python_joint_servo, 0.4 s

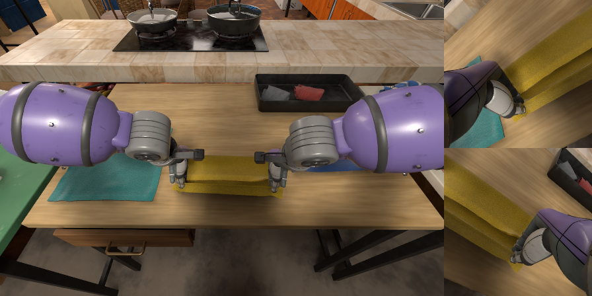R joints 122 45 -120 122 -126 64 -89, 434 -133 857, -26 1 -97, 96 -4 -26, 1, tips 13 35 126, 17 51 125, 3 52 125, -12 47 122. L joints 118 41 -115 119 56 -66 87, 444 106 858, -26 1 -96, -96 3 26, 0, tips 14 -37 125, 17 -51 126, 4 -52 125, -12 -47 121. Torso joints 426. Base. Head 0 49. Camera 166 0 1305, 66 0 -75, 0 -100 0
right.servo_j([2.121, 0.789, -2.095, 2.134, -2.195, 1.122, -1.552])
right.gripper.move(0.001)
right.move_thumb(0.013, 0.035, 0.126)
right.move_index(0.017, 0.051, 0.125)
right.move_middle(0.003, 0.052, 0.125)
right.move_ring(-0.012, 0.047, 0.122)
left.servo_j([2.062, 0.717, -2.011, 2.073, 0.970, -1.144, 1.520])
left.gripper.move(0.000)
left.move_thumb(0.014, -0.037, 0.125)
left.move_index(0.017, -0.051, 0.126)
left.move_middle(0.004, -0.052, 0.125)
left.move_ring(-0.012, -0.047, 0.121)
torso.move(0.426)
base.move(0.000, 0.000, 0.000)
head.move(0.001, 0.850)

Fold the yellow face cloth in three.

right.servo_j([2.136, 0.753, -2.074, 2.007, -2.011, 1.090, -1.702])
right.gripper.move(0.000)
right.move_thumb(0.018, 0.064, 0.115)
right.move_index(0.019, 0.036, 0.120)
right.move_middle(0.004, 0.044, 0.122)
left.servo_j([2.073, 0.682, -1.985, 1.948, 1.140, -1.123, 1.377])
left.move_thumb(0.018, -0.062, 0.115)
left.move_index(0.019, -0.037, 0.120)
left.move_middle(0.004, -0.045, 0.122)
head.move(0.002, 0.849)
